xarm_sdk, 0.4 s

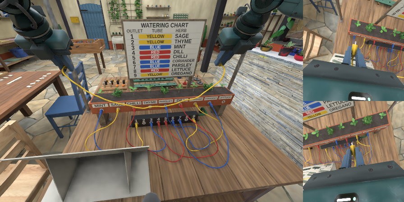R 579 -267 437, 48 4 -88, 9 -100 0, 13. L 522 293 436, 47 5 -88, 10 -100 -1, 13. Base. Head 0 35. Camera 118 0 580, 81 0 -58, 0 -100 0
right.set_servo_cartesian([578.9, -266.8, 437.3, 179.8, -28.8, 5.5])
right.set_gripper_position(102)
left.set_servo_cartesian([522.1, 293.0, 436.4, -179.5, -28.5, 5.3])
left.set_gripper_position(102)
base.move(0.0, 0.0, 0.0)
head.move(-0.1, 35.4)

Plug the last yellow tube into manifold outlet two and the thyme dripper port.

right.set_servo_cartesian([594.6, -243.2, 394.7, 179.8, -29.2, 6.2])
right.set_gripper_position(2)
left.set_servo_cartesian([519.9, 216.3, 384.3, -179.0, -29.0, 5.7])
left.set_gripper_position(2)
